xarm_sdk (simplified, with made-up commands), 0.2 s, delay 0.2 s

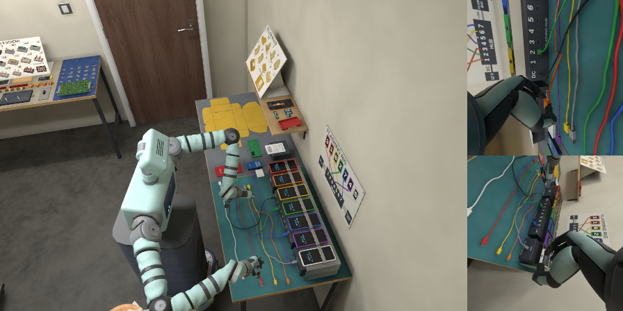R 531 -267 224, 56 -11 -82, 20 98 0, 11, tips 15 23 91, 14 56 92, 6 37 63. L 436 233 70, 3 63 -77, -100 4 0, 5, tips 15 -27 91, 15 -51 92, 6 -38 53. Base. Camera 523 -867 1635, -9 66 -75, 99 10 -3
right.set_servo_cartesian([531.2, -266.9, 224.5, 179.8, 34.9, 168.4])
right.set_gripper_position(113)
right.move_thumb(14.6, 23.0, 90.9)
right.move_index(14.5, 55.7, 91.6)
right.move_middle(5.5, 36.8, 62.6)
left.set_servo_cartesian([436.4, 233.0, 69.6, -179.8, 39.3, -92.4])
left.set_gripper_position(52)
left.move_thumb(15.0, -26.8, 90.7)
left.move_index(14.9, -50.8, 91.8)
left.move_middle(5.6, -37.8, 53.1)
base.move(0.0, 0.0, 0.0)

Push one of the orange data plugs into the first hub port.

right.set_gripper_position(110)
right.move_thumb(14.5, 23.1, 90.9)
right.move_index(14.2, 54.9, 91.4)
right.move_middle(5.5, 36.9, 62.7)
left.set_servo_cartesian([454.0, 210.8, 73.7, -180.1, 39.1, -109.5])
left.set_gripper_position(0)
left.move_thumb(17.3, -44.8, 80.5)
left.move_index(18.7, -34.2, 81.4)
